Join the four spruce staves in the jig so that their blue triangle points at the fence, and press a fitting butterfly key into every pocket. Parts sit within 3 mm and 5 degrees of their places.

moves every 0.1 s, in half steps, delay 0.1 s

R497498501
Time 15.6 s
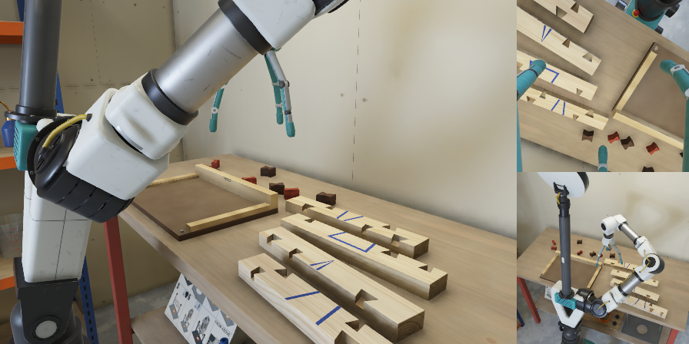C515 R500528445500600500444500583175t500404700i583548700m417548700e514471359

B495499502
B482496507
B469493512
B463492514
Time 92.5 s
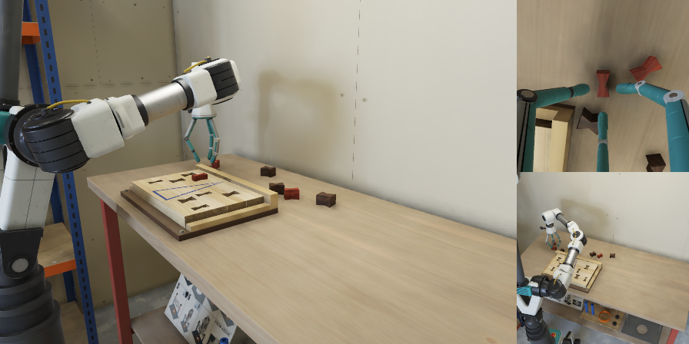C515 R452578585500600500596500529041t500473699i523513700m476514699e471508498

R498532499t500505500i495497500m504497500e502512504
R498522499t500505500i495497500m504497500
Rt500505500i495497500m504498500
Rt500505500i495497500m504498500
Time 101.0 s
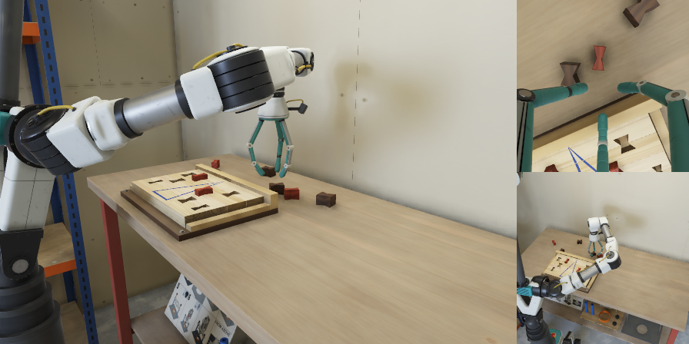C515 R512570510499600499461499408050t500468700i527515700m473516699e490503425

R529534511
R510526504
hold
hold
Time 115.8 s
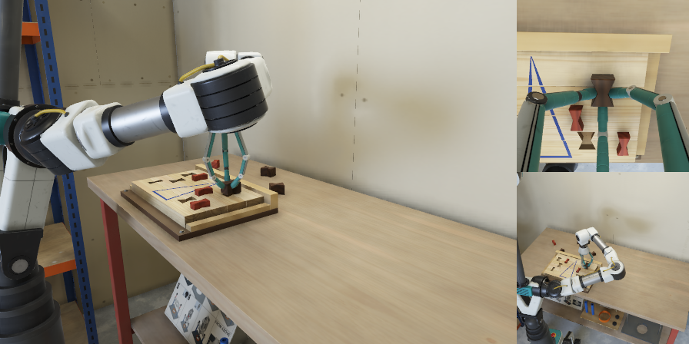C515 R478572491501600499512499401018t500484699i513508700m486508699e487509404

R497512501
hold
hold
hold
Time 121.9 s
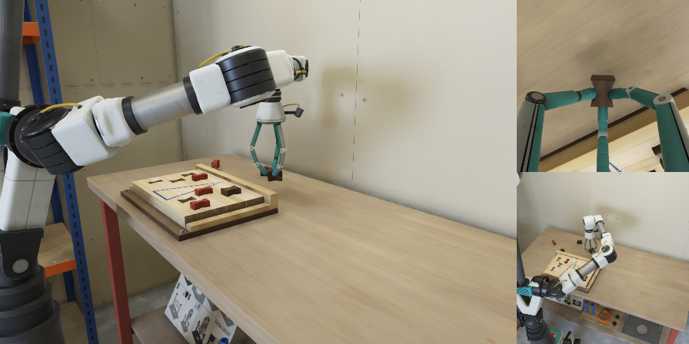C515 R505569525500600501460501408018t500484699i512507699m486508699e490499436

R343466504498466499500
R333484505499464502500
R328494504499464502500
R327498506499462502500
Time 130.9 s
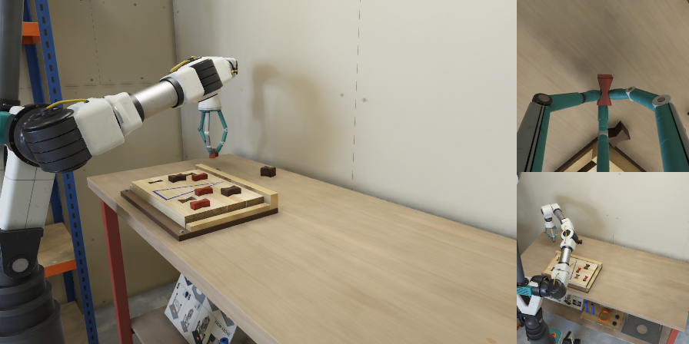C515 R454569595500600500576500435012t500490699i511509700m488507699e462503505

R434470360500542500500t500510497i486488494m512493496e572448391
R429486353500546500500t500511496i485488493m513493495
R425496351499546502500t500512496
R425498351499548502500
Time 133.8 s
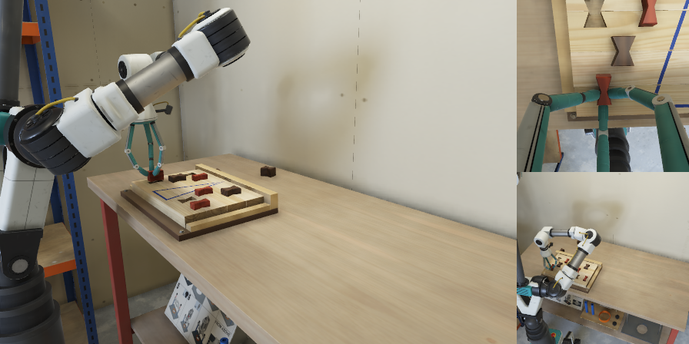C515 R419571523506600501509500400012t500490699i512507700m489507699e479483463

R497510501
R497512501
hold
hold
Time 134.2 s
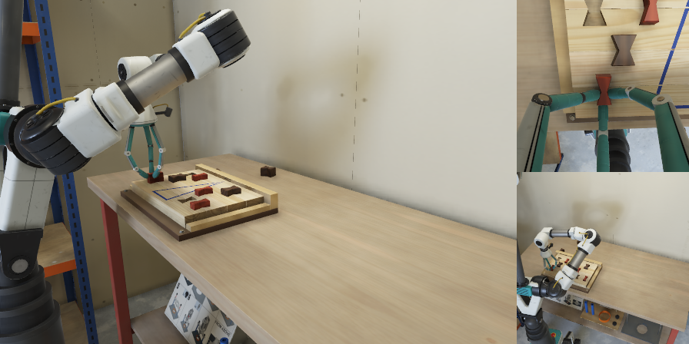C515 R419573523506600500509500400012t500490699i512507700m489507699e479484464

hold
hold
R498506499
R498514499t501511497i484488493m511494496
R498518499
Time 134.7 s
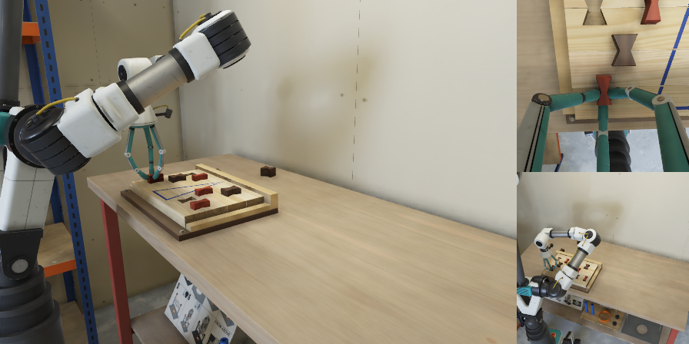C515 R419574523506600501509500400012t500490699i512507700m489507699e479485464

R497516501
hold
hold
hold
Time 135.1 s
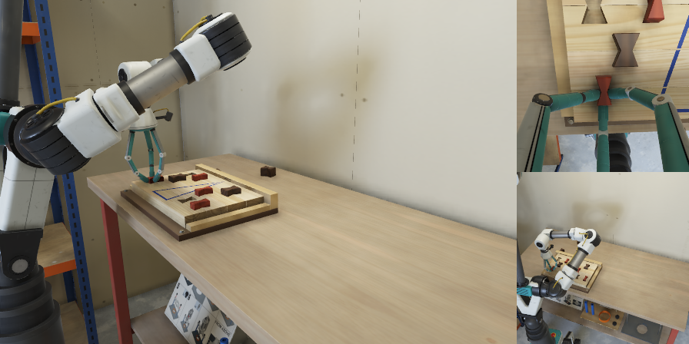C515 R419576523506600501509500400012t500490700i512507700m489507699e479485465

R498502499t500506498i492494497m505497498
R498498499t500499500i500500501m500500501
R498492499i501500500m499500500
R497486501t500498500i501501500m499501500e498492492
R496470500i502501499m498501499
R500460504500504500500t500498500i502501500
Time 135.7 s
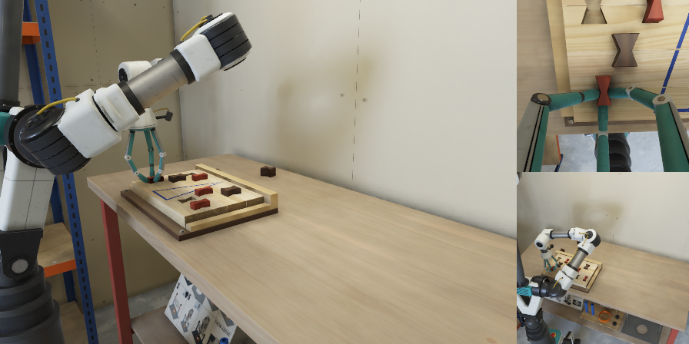C515 R419575523506600500509500400017t500487700i513509700m487508699e479484464

R523458528501520503500t500491500i507503500m493504501
R550464557500540507500t500485500i511506500m488507501
R580476587499562509500t500484500i512506500m486508501
R598486608497576508500m491505500e503514518
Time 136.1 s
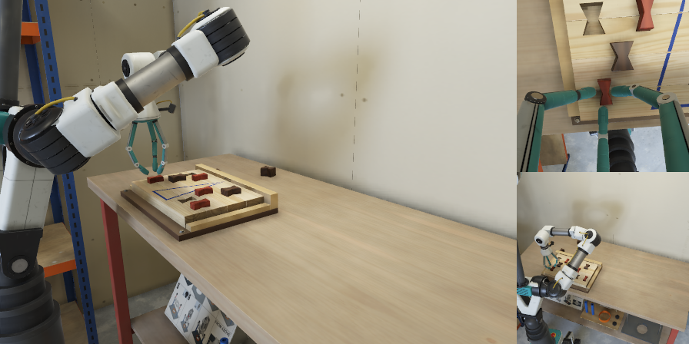C515 R423569528504600500496500400038t500475700i522513700m478513700e479484463

R607494620496586507500m497501500
R610498622497588505500
R612500623495590504500m501499500
R611500620495588504500
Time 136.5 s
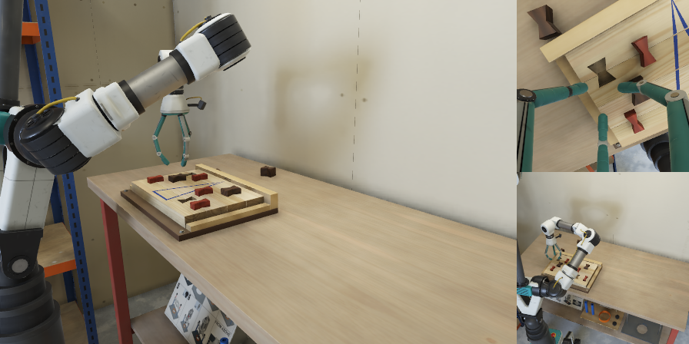C515 R440568547498600497452496413051t500468700i527516700m472516700e478487470

R604502613496582502500e479524576
R591508601494574501500e477526575
R571520579496558500500
R551530558498542499500
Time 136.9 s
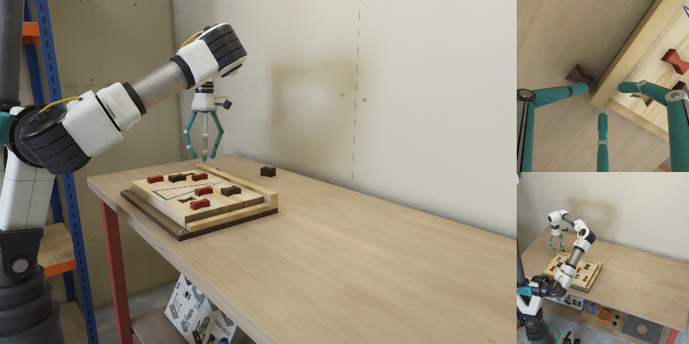C515 R456569565494600494418491443050t500468700i527516700m473516700e475491482

R528536534500524500500
R513534517501512498500
hold
R497510501
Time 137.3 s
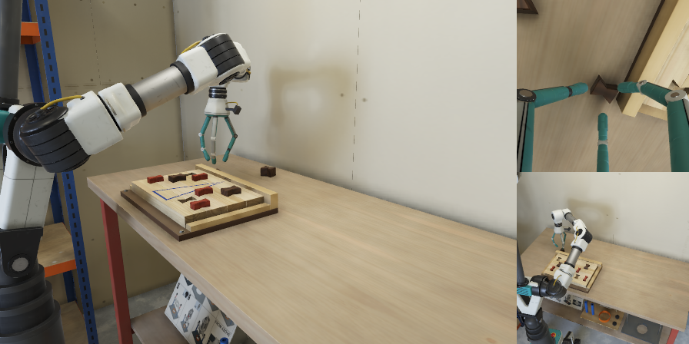C515 R462575571493600494411491455050t500468700i527516700m473516700e475494485

hold
R497500498500500500500
hold
hold
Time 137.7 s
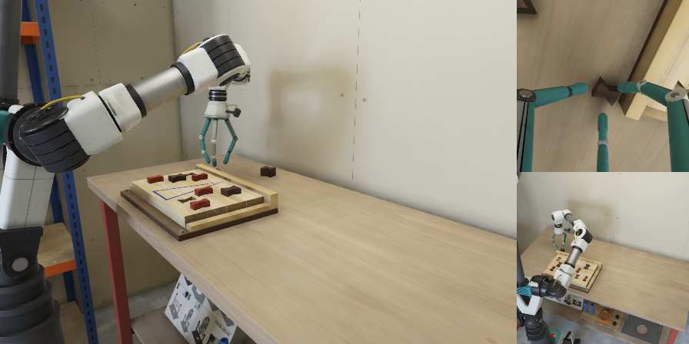C515 R462576571493600495411491455050t500468700i527516700m473516700e475495485

R497498501
R497500501t500504500i496498500m503498500
R497512501t500506500i494497500m505497500
R497524501t500506500
R497536501t500506500i495497500m505497500
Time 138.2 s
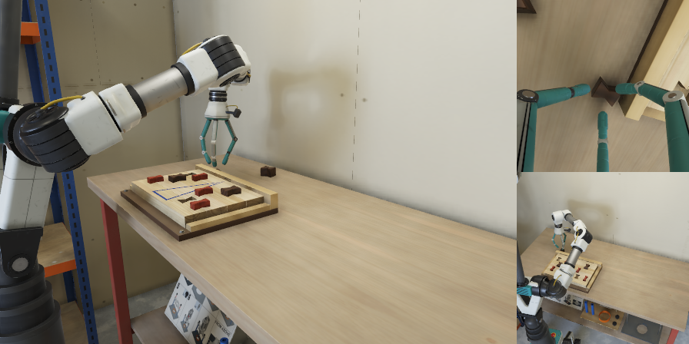C515 R462577571493600495411491455040t500474700i522513700m477513700e475495486

R497538501t500506500i495497500m505497500
R497530501t500506500i495497500
R496520500t500506500i495497500m505497500
R497512498t500506500i495497500m505498500
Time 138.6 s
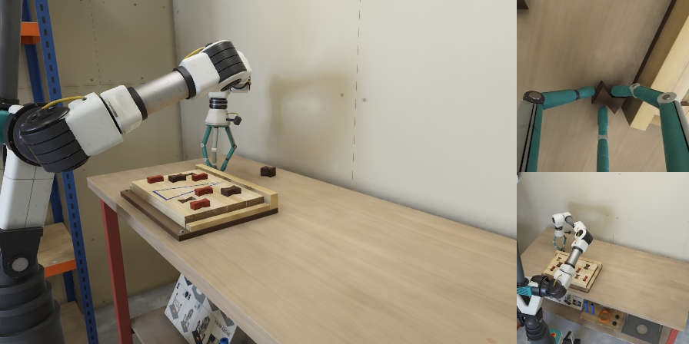C515 R462583571493600495411491455026t500481700i516510700m482510700e476498486

Rt500506500i495497500m505497500
Rt500506500i495497500m505497500
Rt500503498i496497498m504498498
Rt500507497i491495496m509495496
Rt500511495i485492493m514492494
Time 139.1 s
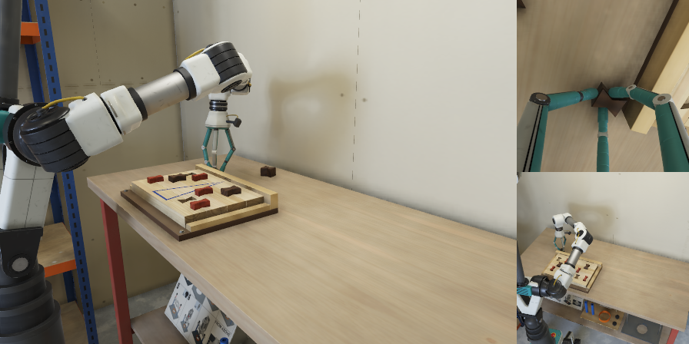C515 R462584571493600495411491455019t500485700i514508700m485509700e476498486

Rt500512496i485492494m514492495
Rm514492495
R497486501t500510497
R497466501501500498500
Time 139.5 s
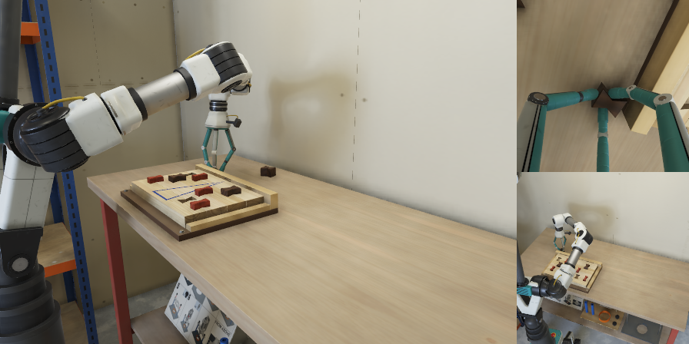C515 R462584571493600495411491455017t500486699i513508699m486508699e476498486

R496436500
R495410497502500497500
R487396483502498497500e489450477
R473396455502492497500e494442456
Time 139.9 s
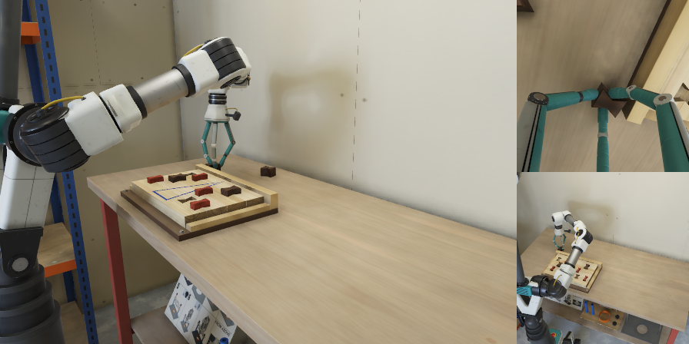C515 R461574571494600496411493455017t500486699i513508699m486508699e474493484

R455416425501486498500
R439446397500482500500
R435478385500480500500
R437504388497480501500
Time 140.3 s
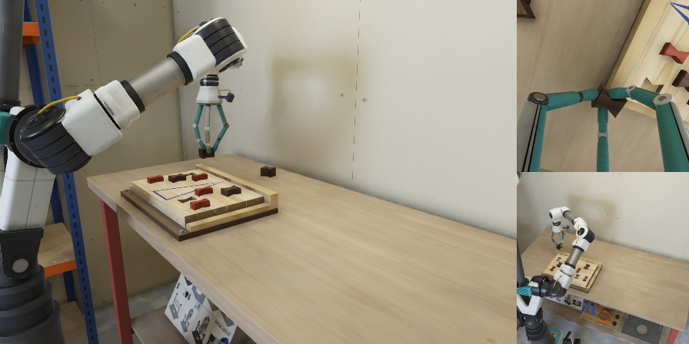C515 R455562559495600496414494449017t500486699i513508699m485508699e476485472

R450524410497484501500
R464538440497488501500
R478544467e513512482
R488542485
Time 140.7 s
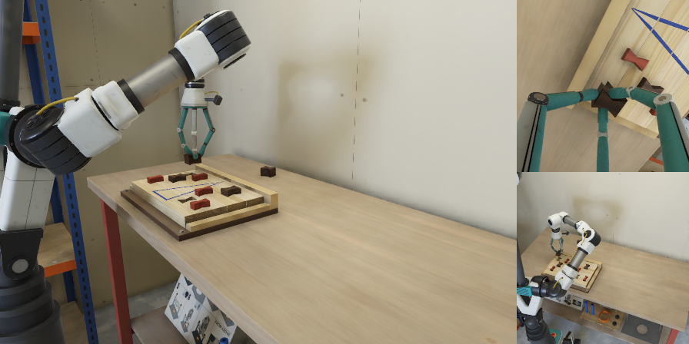C515 R448566545496600496419494441017t500486699i513508699m485508699e480485464

R493530496
Rm515492494
hold
hold
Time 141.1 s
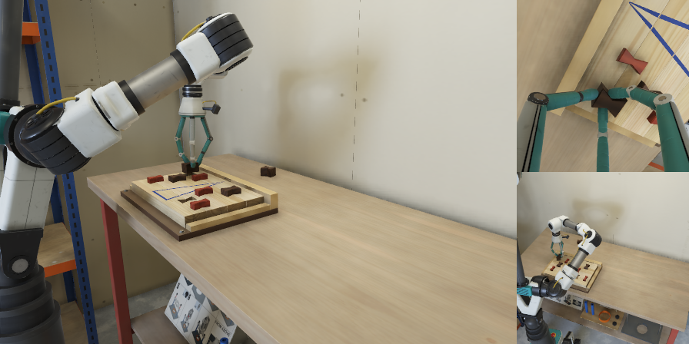C515 R447571544496600495420494441017t500486699i513508699m486508699e480486464

hold
R491502504498500503500
R484502507499500506500
R484504507
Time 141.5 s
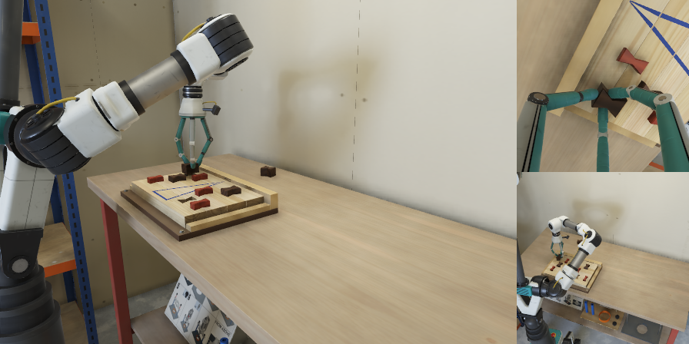C515 R446571544494600494420492441017t500486699i513508699m486508699e480486465

R490504505
R494504501
R497506501
R498510499
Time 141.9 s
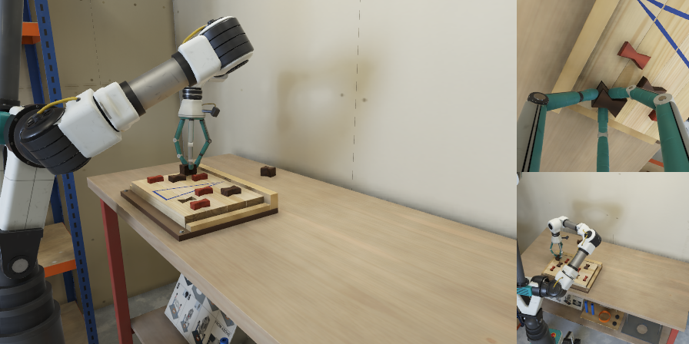C515 R445572545493600494420491441017t500486699i513508699m486508699e480487466

R498512499
hold
R497504501
hold
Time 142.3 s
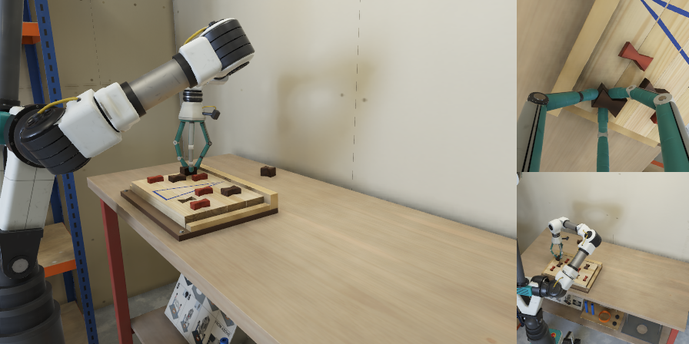C515 R445574545493600494420491441017t500486699i513508699m486508699e481488466

hold
hold
R496504500
R496510500
R496514500
